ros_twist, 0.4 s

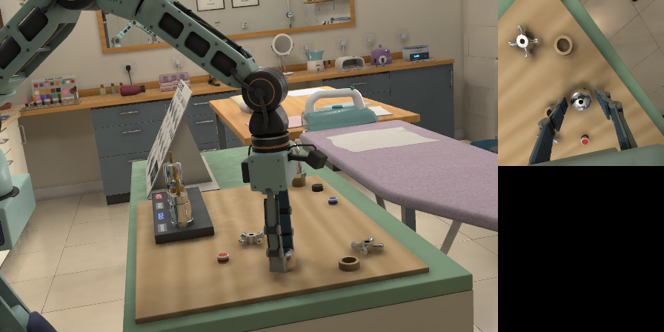R 561 -231 41, 0 0 -100, -44 -90 0, 66. Base. Camera 365 -1171 436, 16 96 -24, 98 -19 -10

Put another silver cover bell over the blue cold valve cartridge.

twist: {linear: {x: 0.000, y: 0.000, z: 0.000}, angular: {x: 0.00, y: 0.00, z: 0.00}}
gripper: {position: 0.036}
cmd_vel: {linear: {x: 0.000, y: 0.000}, angular: {z: 0.000}}
